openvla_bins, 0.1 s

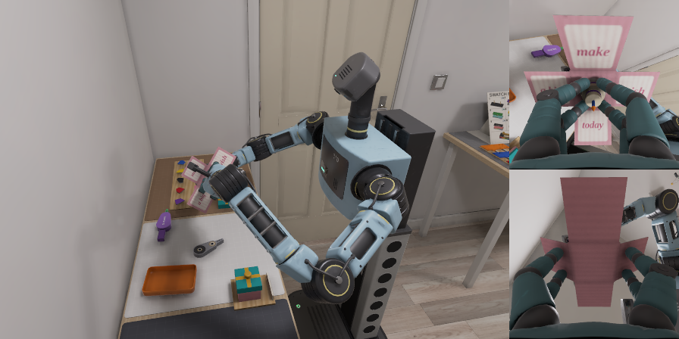R -127 30 937, 29 0 -96, 84 49 25, 85, tips 19 -50 131, 19 51 131, -19 51 131, -19 -51 131. L -121 30 917, -28 -1 96, 46 -88 13, 8, tips 19 11 131, 19 -13 130, -19 -15 130, -19 12 131. Base. Camera 841, -1 -85 -52

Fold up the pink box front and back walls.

128 128 128 128 128 128 154 128 125 128 128 131 128 128 130 128 128 125 128 128 128 129 128 128 128 0 128 128 128 128 128 128 128 128 128 128 127 127 128 128 128
